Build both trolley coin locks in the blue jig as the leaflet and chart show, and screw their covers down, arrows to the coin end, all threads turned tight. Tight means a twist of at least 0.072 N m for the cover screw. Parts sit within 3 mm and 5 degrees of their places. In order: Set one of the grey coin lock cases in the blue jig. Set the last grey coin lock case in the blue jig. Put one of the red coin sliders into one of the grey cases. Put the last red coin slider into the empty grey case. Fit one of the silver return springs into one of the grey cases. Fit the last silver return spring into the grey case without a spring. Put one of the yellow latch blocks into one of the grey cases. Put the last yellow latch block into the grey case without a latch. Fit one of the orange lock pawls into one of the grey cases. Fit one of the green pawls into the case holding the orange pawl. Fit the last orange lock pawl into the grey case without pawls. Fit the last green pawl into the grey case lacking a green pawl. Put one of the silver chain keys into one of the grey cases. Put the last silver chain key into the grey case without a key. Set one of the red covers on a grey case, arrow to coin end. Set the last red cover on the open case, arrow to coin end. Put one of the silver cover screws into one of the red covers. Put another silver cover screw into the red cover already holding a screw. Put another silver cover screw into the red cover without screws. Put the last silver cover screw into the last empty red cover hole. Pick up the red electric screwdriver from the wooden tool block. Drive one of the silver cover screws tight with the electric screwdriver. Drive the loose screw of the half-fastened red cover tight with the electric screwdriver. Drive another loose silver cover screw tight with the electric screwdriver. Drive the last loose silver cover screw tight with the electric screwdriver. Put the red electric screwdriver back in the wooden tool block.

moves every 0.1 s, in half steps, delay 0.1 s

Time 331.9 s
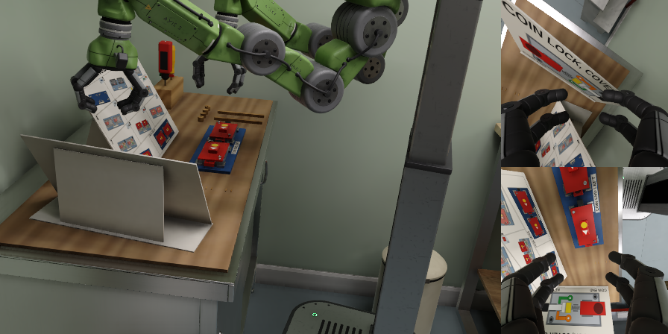C524 R481588600487598486593507464073t518452647i518541647m482541647r482459647e552564634 L432583507487599495408486463045t518531631i518470631m482470631r482529630e507552534

R468496626501544508500t500504500i500499500m500499500r500501500e496508544
R467500624501544508500i500491499m500492499r500508499
R467498624499546509500t500502500i500499500m500499500r500502500
R467498624498546511500i500498500m500498500r500502500
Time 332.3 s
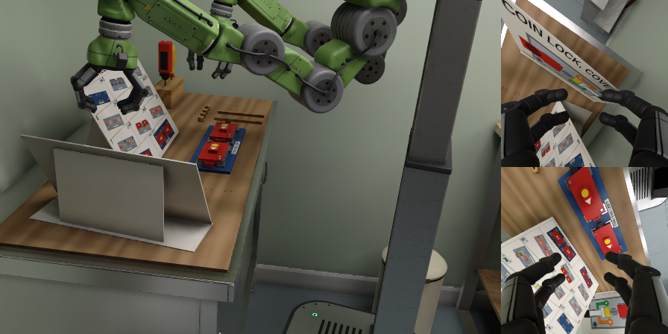C524 R473587625479597491577510437062t518458647i518536647m482536646r482463646e551567643 L432583507487599495408486463045t518531631i518470631m482470631r482529630e507552534

R468500626496546512500t500507499i500494499m500494499r500506499
R467500624496546512500t500503500i500502500m500502500r500498500e484520544
R468500626496544512500
R468500626494544513500
